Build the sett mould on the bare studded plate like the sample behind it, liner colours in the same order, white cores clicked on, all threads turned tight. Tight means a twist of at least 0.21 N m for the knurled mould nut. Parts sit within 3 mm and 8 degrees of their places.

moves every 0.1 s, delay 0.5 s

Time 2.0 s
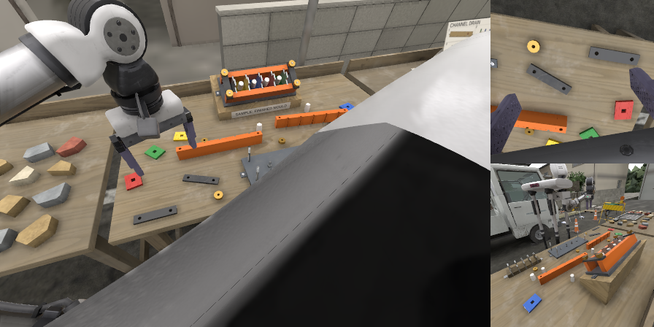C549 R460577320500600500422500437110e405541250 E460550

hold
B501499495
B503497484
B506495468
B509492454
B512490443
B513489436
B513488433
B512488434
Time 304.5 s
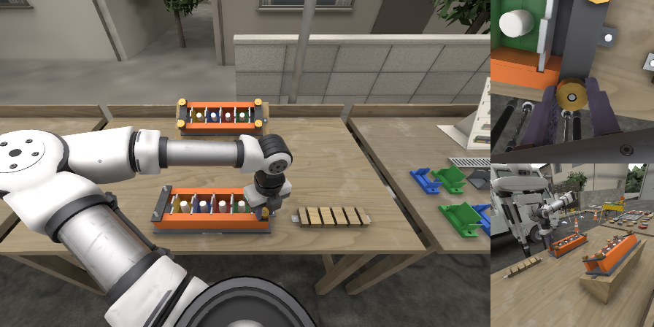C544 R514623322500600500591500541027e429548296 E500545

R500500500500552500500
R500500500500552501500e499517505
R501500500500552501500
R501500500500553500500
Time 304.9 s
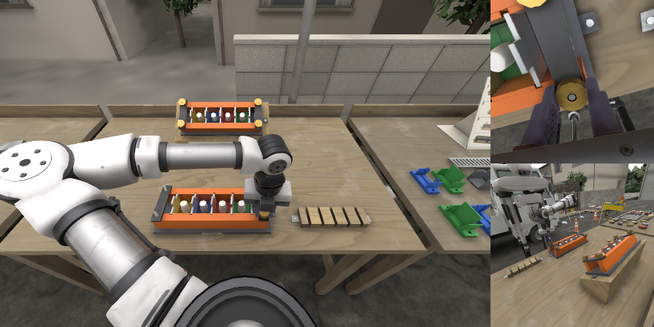C544 R514623322500600501596500472027e427555297 E500545

R501500500499553500500
R501500500499552500500
R501500500500552500500
R501500500500553500500
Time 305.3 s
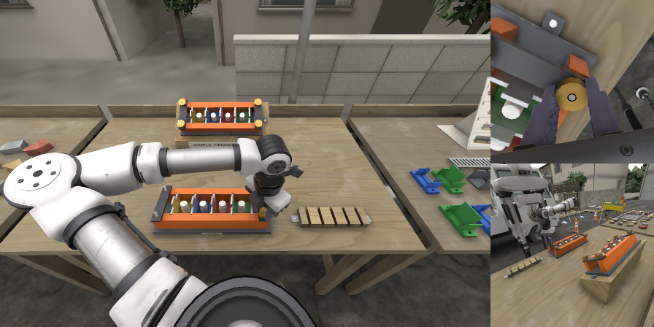C544 R514624322500600501549501413027e427562298 E500545

R501500500499553500500e502513504
R501500500499552500500
R501500500500552500500
R501500499500552500500
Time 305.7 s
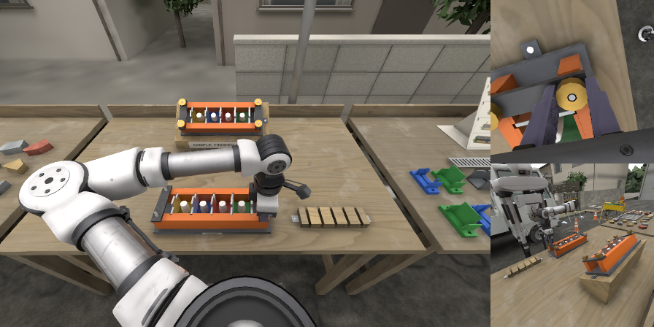C544 R514624323500600501472500404027e426567299 E500545

R501500499500552501500
R501500499500553501500e502513504
R501500499499553501500
R501500499499552501500
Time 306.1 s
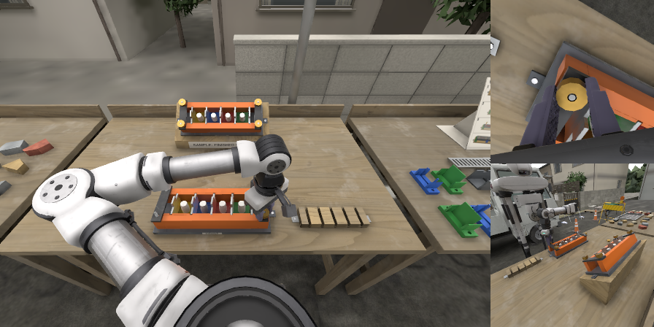C544 R514624323500600500412500452027e426572300 E500545

R501500499500552500500
R500500499500553500500
R500500499500549500511
R500500499500531500500
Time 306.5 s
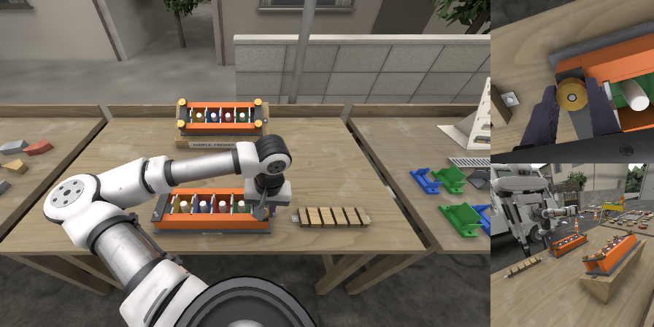C544 R514623323500600500404500528027e427577301 E500545

hold
hold
hold
hold
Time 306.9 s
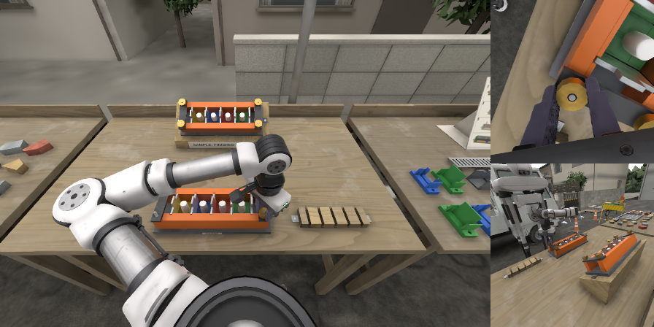C544 R514624323500600500450500586027e427580301 E500545

R500500500500496500500
R500500500500478500500e500478498
R500500500500459500500
R500500500500450500500e498481497
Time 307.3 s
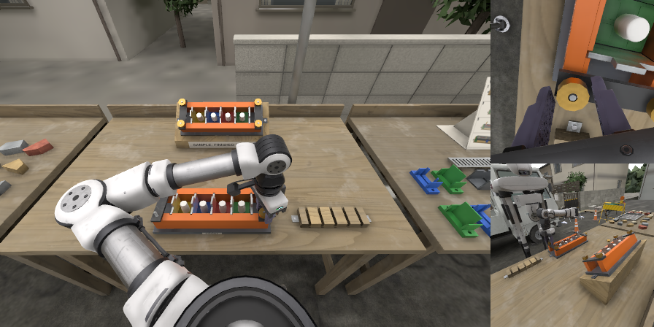C544 R514624322500600500459500591038e427581302 E500545

R500501501500449500500
R500500501500448500500
R500499500500448500500
R500500500500448500500
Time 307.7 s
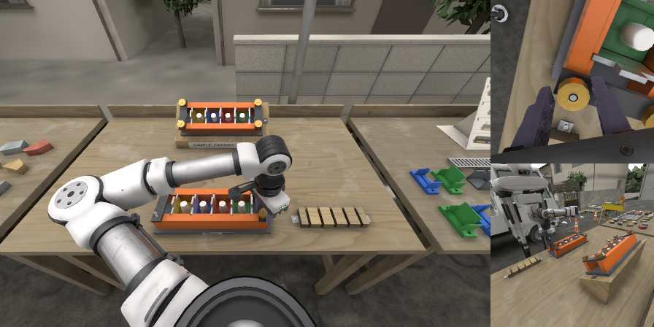C544 R514624322500600500432499573038e427575301 E500545

R500500500500448500500
R500500500500448499500
R500500500501448499500
R500500500501448500500
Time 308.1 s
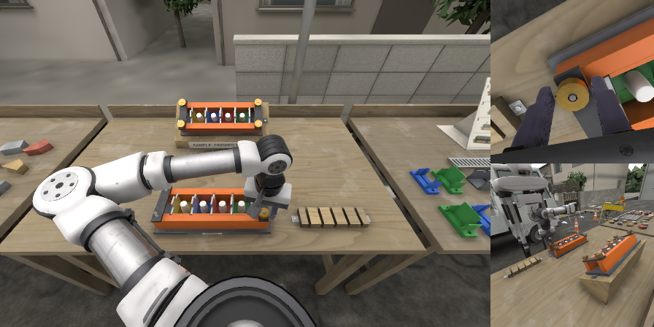C544 R514624323499600500400499505038e427569300 E500545

R500500500500448500500
R500500500500448500500
R500500500500448500500
R500500500500448499500e501496498
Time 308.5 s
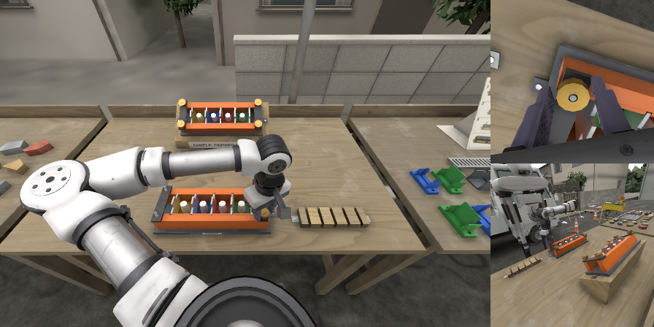C544 R514624323500600500426500433038e426564299 E500545

R500500500500448500500
R499500500500448500500
R500499500501448500500
R500500499501448500500
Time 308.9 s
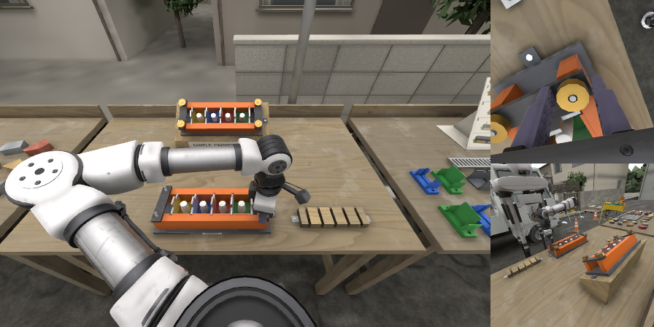C544 R514624323500600500494500400038e427558298 E500545

R500500499500452500485
R500500500500469500500
R500500501500487500500
R500500500500496500500
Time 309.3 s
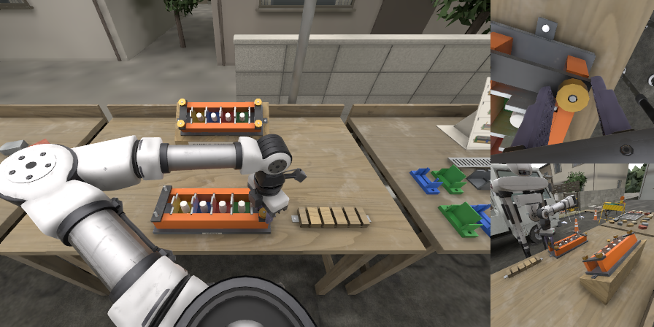C544 R514624323500600500566500425038e428554297 E500545

hold
hold
hold
R500500500500501500495
